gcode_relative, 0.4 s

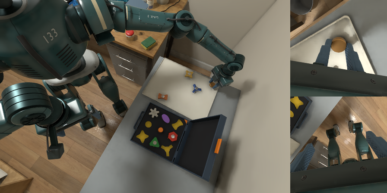R 353 10 293, 0 0 -100, 0 -100 0, 110. L 392 690 26, 0 0 -100, 99 -17 0, 31. Base. Camera 517 155 731, -32 18 -93, 47 88 1

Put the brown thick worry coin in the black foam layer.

T2 G91 G1 X3.2 Y-52.1 Z49.5 A0.2 B0.0 C-4.7 S0.2
